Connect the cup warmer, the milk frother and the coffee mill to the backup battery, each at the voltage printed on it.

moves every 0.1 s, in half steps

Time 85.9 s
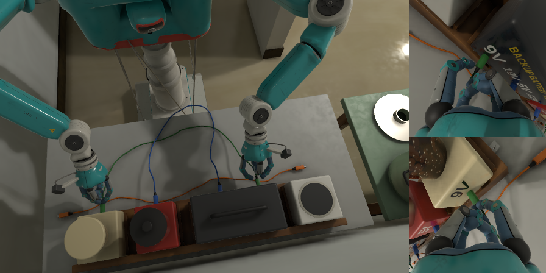C570 R423693273510575435489566575000t500516597i506500621m500485574r495500621e370605336 L535692290510575435510434426000t500484597i518500622m500516574r483500622e574621374

hold
hold
hold
Ri508500500r492500500
hold
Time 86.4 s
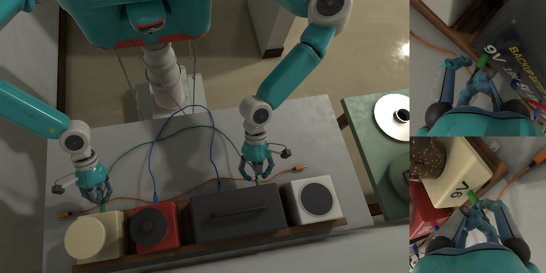C570 R423693273510575435489566575000t500516598i508500621m500485574r493500620e370605336 L535692290510575435510434426000t500484598i522500623m500516573r478500623e574621374

R500498500i508500500r492500500
Ri508500500r492500500
Ri510500501r491500500
Ri508500502r489500502
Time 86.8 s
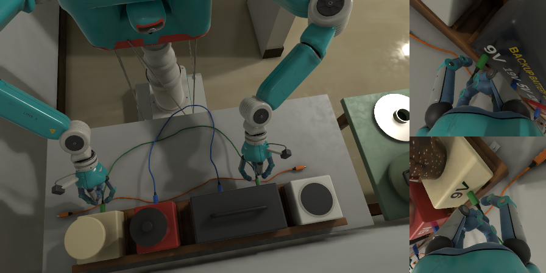C570 R423693273510575435489566575000t500516598i518500621m500484573r484500620e370605336 L535692290510575435510434426000t500484597i522500623m500516573r478500623e574621374

Rt500507487r492500503
Rr496500503
hold
Ri500500501
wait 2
